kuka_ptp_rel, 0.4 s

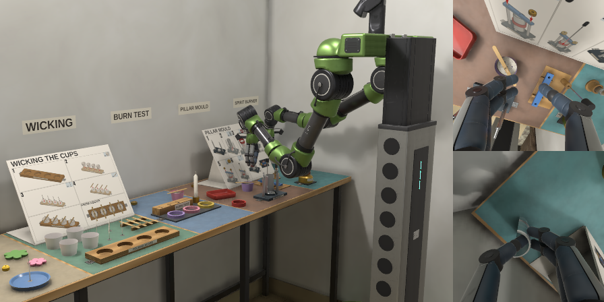R joints 4 53 42 -17 -61 -151, 803 -293 880, -4 2 -100, -88 48 4, 0, tips 0 -7 144, 12 6 146, -12 7 146. L joints -7 22 105 36 -103 134, 576 97 924, -1 0 -100, 35 -94 0, 33, tips 0 25 146, 12 -25 147, -12 -24 147. Torso joints 566. Base. Camera -991 1893 1426, 68 -71 -19, -72 -70 0

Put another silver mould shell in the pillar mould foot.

R: PTP_REL {A1 -0.03, A2 -0.02, A3 3.81, A4 0.53, A5 -3.62, A6 -1.20}
L: PTP_REL {A1 0.98, A2 -0.81, A3 1.10, A4 -1.19, A5 -0.02, A6 -3.49}
L: GRIP(32.6)
